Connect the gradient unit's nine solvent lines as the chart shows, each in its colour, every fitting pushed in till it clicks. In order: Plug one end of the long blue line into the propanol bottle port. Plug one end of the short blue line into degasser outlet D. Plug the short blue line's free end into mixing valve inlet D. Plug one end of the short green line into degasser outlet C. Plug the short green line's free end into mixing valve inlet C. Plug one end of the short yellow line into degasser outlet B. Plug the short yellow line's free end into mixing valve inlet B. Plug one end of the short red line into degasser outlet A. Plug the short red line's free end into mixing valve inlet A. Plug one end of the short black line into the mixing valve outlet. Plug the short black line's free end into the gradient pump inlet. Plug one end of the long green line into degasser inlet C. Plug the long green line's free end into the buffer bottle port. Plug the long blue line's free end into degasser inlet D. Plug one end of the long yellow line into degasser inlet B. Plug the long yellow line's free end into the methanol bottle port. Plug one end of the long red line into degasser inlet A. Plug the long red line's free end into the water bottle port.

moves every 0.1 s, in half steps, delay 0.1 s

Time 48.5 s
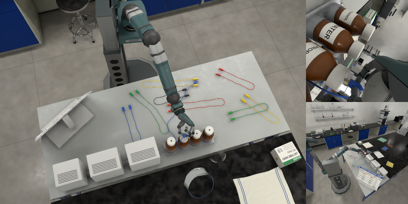C566 R532939392476530408597502476002t518534606i520557608m507545562e487868512

Rt503515492i502486492
R500502500t503517490i503484490
R500494500t503519488i504483489
R500488500t503520487i504482488
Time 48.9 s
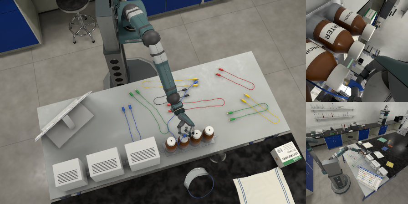C566 R532939392476530408597502476002t518534606i518557607m507545562e487868512

R500488500t503518489i504484490
Rt502514493i503487493m500500499
R500498500t501510495i502491495
Rt501509496i502492496
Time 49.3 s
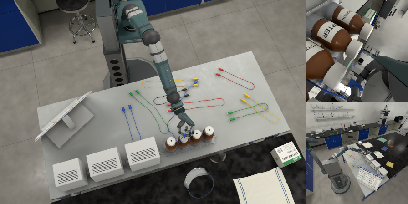C566 R532937392476530408597502476002t519535606i518557608m507545562e486867512

hold
Rm500500501
R500500500497500499500
R500502500497500497500
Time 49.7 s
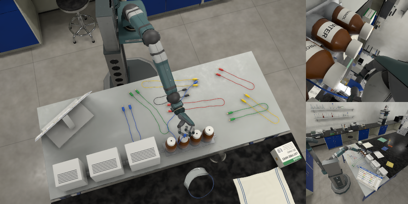C566 R532937392476530408597502476002t519534606i520557608m507545562e486867512

R500504500498500494500
R500506500
R500510500
R500510500500500500500
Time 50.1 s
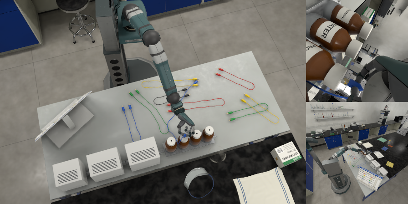C566 R532937391477529407597499475003t519534606i520557608m507545562e487868512

R500508500
Rt501510495i501490495
Rt501512493i501488493
Rt502514492i502486492
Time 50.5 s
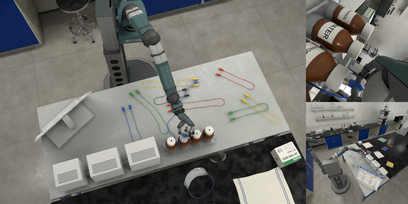C566 R532938391477529407597499475002t518534606i519557608m507545562e487869512

Rt503516491i503485491
R500498500t503519489i504483489
R500490500t503520488i504482488
R500486500
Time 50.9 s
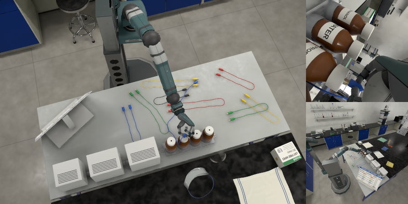C566 R532938391477530407597499475002t519535606i519557607m507545562e487868512

Rt502516491i503485491
Rt501512494i502489494m500500499
Rt501509496i501492496
hold
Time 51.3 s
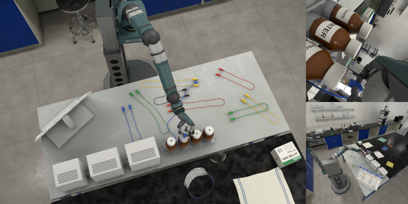C566 R532937391477529407597499475002t519535606i518557608m507545562e487867512

R501500502498500501500
R501502502494500500500
R500506500491500499500
R500508500
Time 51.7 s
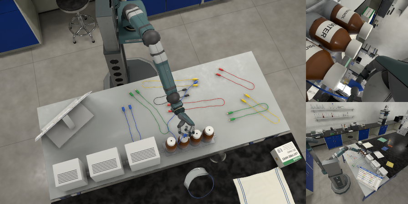C566 R532937392477527406597499476002t519534606i518558608m507545562e487868512

R500508500
R500508500
R500506500
Rt501510495i502490495m500500501
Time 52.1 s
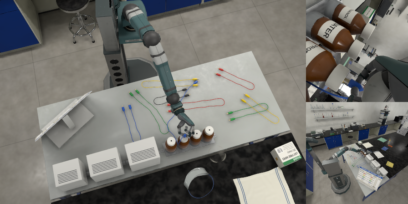C566 R532938392477525406597498476002t519534606i518558608m507545562e487869512

Rt502512493i503488493
Rt502514492i503486492
Rt502516491i501484489
Rt503518490i499482488
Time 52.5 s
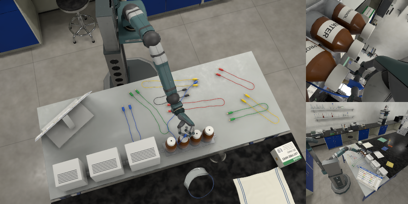C566 R532938391477525406597498476002t518535606i521557608m507545562e487870511

Ri502483489
Ri503484490
R500498500t504520488i504482488
R500490500
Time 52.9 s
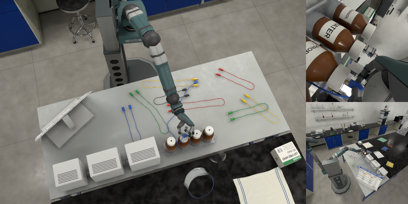C566 R532939391477525406597498476002t517535606i519557607m507545562e487869511

R501484502t504519489i503483489
Rt503515492i503486492m500500499
R500496500t502511495i502490495
Rt502509496i501492496
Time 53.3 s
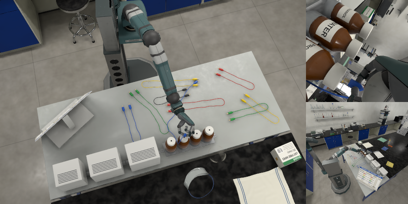C566 R532937392477525406597498476002t519535606i519557607m507545562e487868512

hold
Rm500500501
R500496500
R500490500
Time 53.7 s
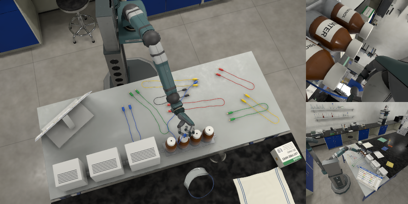C566 R532937392477525406597498476002t520534606i518557608m507545562e487868512

R500482500
R500476500
R500474500
R498476501497500499500
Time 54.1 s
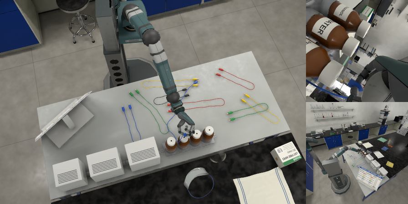C566 R532934392477525406597498476002t520534606i518557608m507545562e486866513

R499488503497500497500
R499512503
R500526500
R499522498
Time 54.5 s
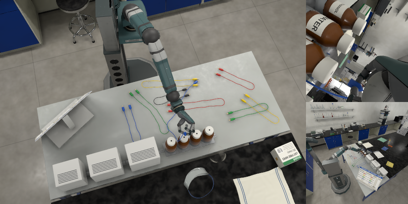C566 R532932392477524406597496476002t520534606i518557608m507545562e486865513

hold
hold
R501500502
R503510501509500507500
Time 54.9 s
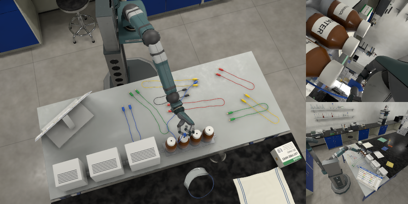C566 R532934392477524406597496476002t520534606i518557608m507545562e486867512

R502518499516498513500
R502516499512498510500t500510494i502491495
R500512500t500509495
R500510500502500499500
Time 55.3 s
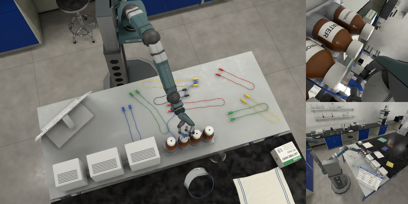C566 R532938392476530408597504476002t519534606i519557608m507545562e487867512

R500508500
R500506500
Rt501510495
Rt502513494i502489494
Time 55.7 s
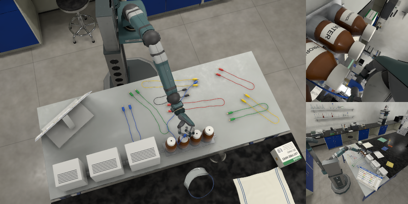C566 R532939392476530408597504476002t519534606i519557608m507545562e487868512

Rt502515492i502487492
R500502500t502517490i502484490
R498496501t502519489i502482488
R499488503t503519488i503481487
